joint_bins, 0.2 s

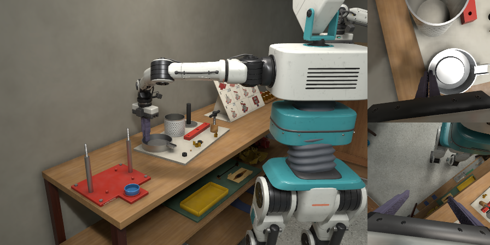R joints 121 50 -88 115 -60 104 -110, 350 -200 351, 0 0 -100, 0 100 0, 128. L joints 91 86 -115 73 -82 67 -56, 348 643 32, 0 0 -100, -65 -76 0, 4. Torso joints 390. Base. Camera -1056 512 645, 93 -3 -36, -3 -100 0

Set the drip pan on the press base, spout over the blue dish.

128 129 128 129 128 128 128 255 133 132 133 133 123 137 130 0 128 128 128 128
